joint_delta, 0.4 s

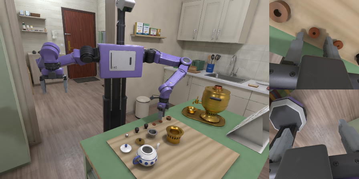R joints 142 115 55 132 -35 -148 83, 320 -430 283, 0 0 -100, 0 -100 0, 94. L joints 78 65 67 122 -92 -77 122, 369 243 52, 0 0 -100, 61 -79 0, 42. Torso joints 838. Base. Camera 1149 -284 578, -88 34 -34, 34 94 6

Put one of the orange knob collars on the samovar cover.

L495497497494491511496500 B500500500
